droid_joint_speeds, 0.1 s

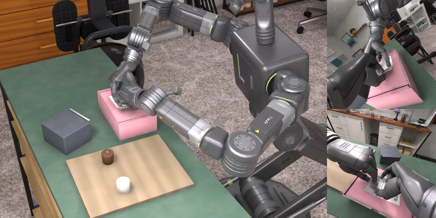R joints 116 39 -97 105 82 -49 70, 549 -23 85, -10 46 -88, 98 21 0, 22, tips 15 20 125, 15 71 125, 7 44 74, -10 40 66, -21 39 59. L joints 97 41 -78 98 113 -41 -27, 539 10 86, 12 -42 -90, -25 86 -44, 0, tips 16 -39 122, 16 -57 123, 7 -45 63, -10 -43 56, -22 -42 51. Torso joints 168. Base. Camera 776 1286 988, -22 -79 -58, -96 27 0

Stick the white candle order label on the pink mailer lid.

[0.00, 0.00, 0.00, 0.00, 0.00, 0.00, 0.00, 0.89, 0.001, 0.052, -0.007, 0.005, -0.053, -0.007, 0.001, -0.001, -0.020, 0.000, -0.001, -0.020, 0.001, -0.001, -0.012, 0.07, -0.01, 0.03, -0.02, 0.03, -0.06, 0.04, 0.99, 0.001, 0.010, -0.003, 0.000, 0.000, 0.000, 0.000, 0.000, 0.000, 0.000, 0.000, 0.000, 0.000, 0.000, 0.000, 0.000, 0.000, 0.000, 0.00]
